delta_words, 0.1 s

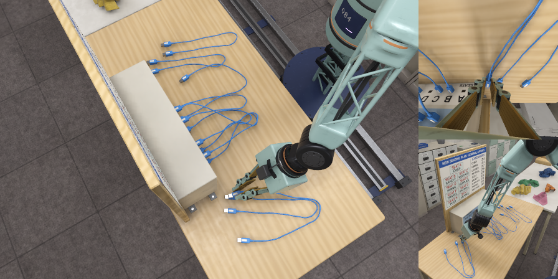R 80 1025 186, -48 86 -16, 31 -1 -95, 15. Camera 1093, -2 94 33, 100 2 0

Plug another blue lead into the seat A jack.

R left 16 up 3 away 27 ccw 6 close 15
